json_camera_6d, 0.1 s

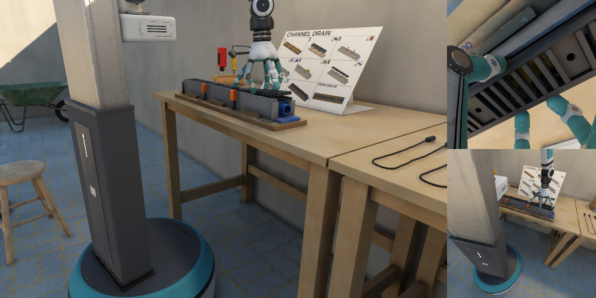R 132 -204 991, 5 96 27, 85 -19 50, 58, tips 0 -37 147, 110 -36 131, 21 31 146, -21 30 146, -110 -36 131. Base. Camera 1100, -1 -94 -34
{"arm": {"position": [0.132, -0.204, 0.991], "rotation": [-0.532, -0.202, 0.822, 0.845, -0.186, 0.501], "gripper": 0.058, "thumb": [0.000, -0.037, 0.147], "index": [0.110, -0.036, 0.131], "middle": [0.021, 0.031, 0.146], "ring": [-0.021, 0.030, 0.146], "little": [-0.110, -0.036, 0.131]}, "base": [0.000, 0.000, 0.000]}

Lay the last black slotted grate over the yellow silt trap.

{"arm": {"position": [0.132, -0.205, 0.991], "rotation": [-0.533, -0.201, 0.822, 0.845, -0.185, 0.502], "gripper": 0.053, "thumb": [0.000, -0.048, 0.147], "index": [0.110, -0.036, 0.130], "middle": [0.025, 0.037, 0.146], "ring": [-0.026, 0.037, 0.146], "little": [-0.111, -0.036, 0.131]}, "base": [0.000, 0.000, 0.000]}
